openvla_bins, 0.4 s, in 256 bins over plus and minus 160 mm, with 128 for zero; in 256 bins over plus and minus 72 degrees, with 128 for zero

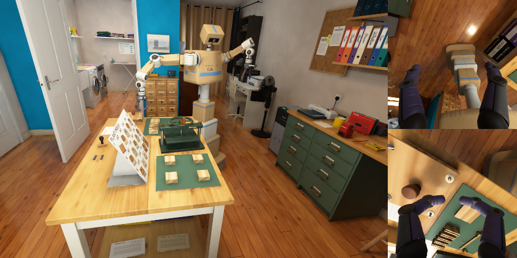R -466 -169 1696, -5 91 41, 79 -22 58, 25, tips 0 -21 130, 0 20 131. L 495 -479 1780, -5 91 42, -69 27 -67, 126, tips 0 75 146, 0 -74 147. Base. Camera 1464, 5 -91 -41

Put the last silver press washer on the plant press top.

187 150 83 130 95 113 50 128 128 128 128 128 128 128 128 128 128 128 128 255 128 128 128 128 128 128 128 128 128
